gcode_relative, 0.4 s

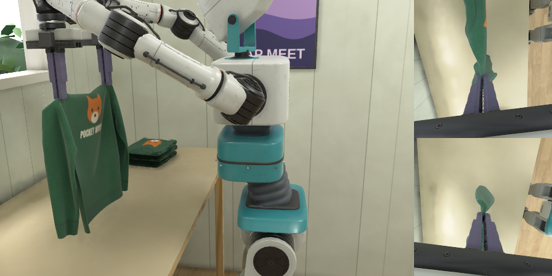R 524 -66 1234, -1 -1 -100, -100 5 1, 5. L 526 226 1235, 0 0 -100, -100 -3 0, 4. Base. Camera -39 1192 1379, 17 -95 -25, -98 -17 -2

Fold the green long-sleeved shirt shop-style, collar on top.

T1 G91 G1 X0.6 Y1.0 Z-0.4 A0.0 B0.0 C0.0 S6.4
T2 G91 G1 X-0.8 Y1.4 Z-0.1 A0.0 B0.0 C0.0 S0.7
M100 (base) 0.1 0.0 6.1
